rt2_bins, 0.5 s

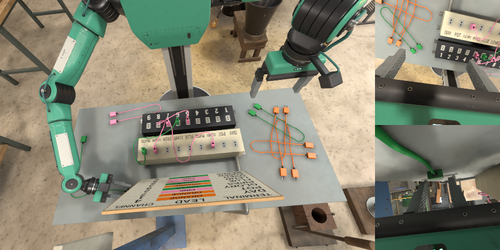R 716 -275 29, 18 85 -50, -98 21 0, 38. L 545 278 416, 0 0 -100, 0 -100 0, 110. Camera 818 36 818, -44 -2 -90, 9 99 -7

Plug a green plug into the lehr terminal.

0 129 133 118 126 128 128 167 128 128 128 128 128 128 0
